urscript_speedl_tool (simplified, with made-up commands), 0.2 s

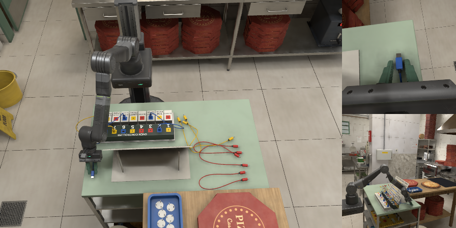R -434 1514 708, 0 85 -53, -100 0 0, 25. Base. Camera 1536, -1 81 58, 100 1 0

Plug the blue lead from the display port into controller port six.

speedl(in_tool([0.000, 0.000, 0.000, 0.00, 0.00, 0.00]), a=5)
rq_move(255)
set_base([0.000, 0.000, 0.00])
